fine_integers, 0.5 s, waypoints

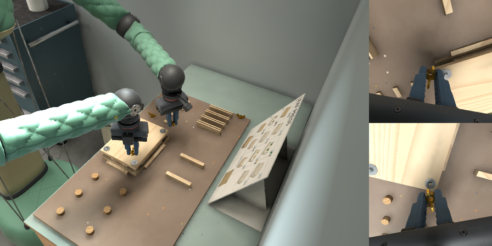R 714 52 128, 0 0 -100, 88 47 0, 15. L 742 262 107, 1 0 -100, -53 -85 -1, 15. Base. Camera 1178 -439 888, -35 64 -69, 86 51 3
71443,5211,12762,16151,26937,-51,1491,74178,26157,10688,-30141,8643,-164,1491,0,0,0

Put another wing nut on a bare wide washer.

71420,5224,12792,16146,26934,-52,14,60972,24195,13051,-27542,15078,23,14,-6,6,-1
